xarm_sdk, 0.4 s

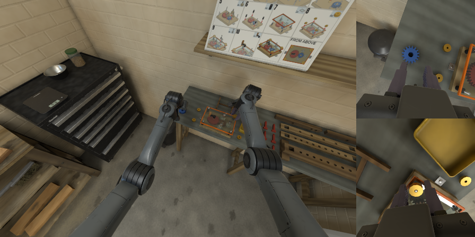R 683 -378 68, 0 0 -100, -94 -35 0, 35. L 728 -27 100, 45 -22 -87, -29 -95 9, 35. Base. Head 0 56. Camera 231 0 708, 56 0 -83, 0 -100 0
right.set_servo_cartesian([682.8, -378.5, 67.7, -179.9, 0.0, -69.4])
right.set_gripper_position(314)
left.set_servo_cartesian([727.8, -26.9, 99.8, 174.3, -29.5, -14.2])
left.set_gripper_position(314)
base.move(0.0, 0.0, 0.0)
head.move(-0.1, 56.0)

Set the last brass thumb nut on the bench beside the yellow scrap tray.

right.set_servo_cartesian([682.6, -379.3, 67.9, -179.9, 0.1, -123.5])
left.set_servo_cartesian([727.9, -27.0, 99.9, 174.3, -29.5, -14.2])
